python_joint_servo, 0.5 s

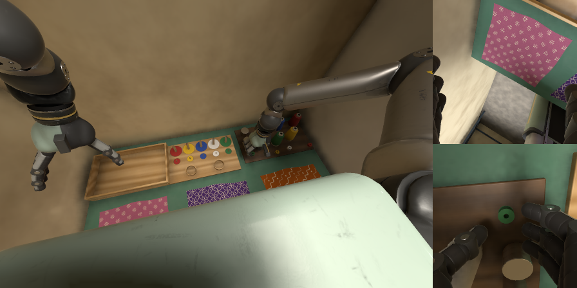R joints 95 53 -125 119 -61 -11 62, 409 -272 855, 0 1 -100, 0 100 1, 36, tips 0 -28 145, 23 26 147, 0 26 147, -23 26 147. L joints 152 33 -138 135 -76 46 -87, 314 288 1147, -31 29 -91, 25 -89 -37, 126, tips 0 76 145, 23 -74 147, 0 -74 147, -23 -74 147. Torso joints 783. Base. Head -12 60. Camera 117 -14 1495, 49 -10 -87, -21 -98 0
right.servo_j([1.662, 0.924, -2.176, 2.074, -1.060, -0.199, 1.079])
right.gripper.move(0.036)
right.move_thumb(0.000, -0.028, 0.145)
right.move_index(0.023, 0.026, 0.147)
right.move_middle(0.000, 0.026, 0.147)
right.move_ring(-0.023, 0.026, 0.147)
left.servo_j([2.645, 0.578, -2.401, 2.350, -1.332, 0.808, -1.520])
left.gripper.move(0.126)
left.move_thumb(0.000, 0.076, 0.145)
left.move_index(0.023, -0.074, 0.147)
left.move_middle(0.000, -0.074, 0.147)
left.move_ring(-0.023, -0.074, 0.147)
torso.move(0.783)
base.move(0.000, 0.000, 0.000)
head.move(-0.209, 1.046)

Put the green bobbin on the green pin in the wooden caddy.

right.servo_j([1.645, 0.922, -2.180, 2.072, -1.048, -0.214, 1.076])
right.gripper.move(0.034)
right.move_thumb(0.000, -0.027, 0.144)
